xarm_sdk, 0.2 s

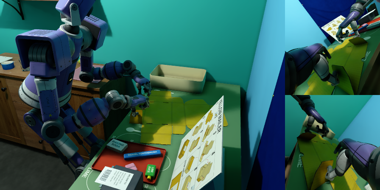R 412 40 820, 25 33 -91, 55 73 41, 33, tips 18 14 109, 15 80 111, 6 44 74, -10 40 66. L 390 196 819, 33 -25 -91, -73 55 -42, 33, tips 17 -13 109, 15 -80 111, 6 -44 74, -10 -40 66. Base. Camera 679 -955 1461, -23 85 -47, 97 25 -2
right.set_servo_cartesian([412.1, 40.5, 819.9, 155.7, 0.1, 143.2])
right.set_gripper_position(293)
right.move_thumb(17.8, 13.7, 109.4)
right.move_index(15.2, 79.9, 110.8)
right.move_middle(6.1, 43.8, 74.2)
right.move_ring(-9.7, 40.5, 66.2)
left.set_servo_cartesian([390.2, 196.3, 818.9, -155.5, -0.1, -127.2])
left.set_gripper_position(297)
left.move_thumb(17.4, -13.4, 109.2)
left.move_index(15.2, -79.9, 110.8)
left.move_middle(6.3, -43.8, 74.2)
left.move_ring(-10.1, -40.2, 66.0)
base.move(0.0, 0.0, 0.0)

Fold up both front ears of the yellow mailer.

right.set_servo_cartesian([412.6, 59.1, 805.0, 155.2, -0.1, 134.2])
right.set_gripper_position(307)
right.move_thumb(16.2, 12.0, 109.9)
right.move_index(15.0, 80.0, 110.8)
right.move_middle(6.0, 43.9, 73.6)
right.move_ring(-9.7, 40.5, 66.3)
left.set_servo_cartesian([395.2, 179.3, 804.0, -155.0, 0.0, -118.2])
left.set_gripper_position(313)
left.move_thumb(15.2, -11.4, 110.6)
left.move_index(15.0, -80.0, 110.8)
left.move_middle(6.3, -43.8, 74.3)
left.move_ring(-10.1, -40.2, 66.4)
base.move(-0.1, 0.0, 0.0)
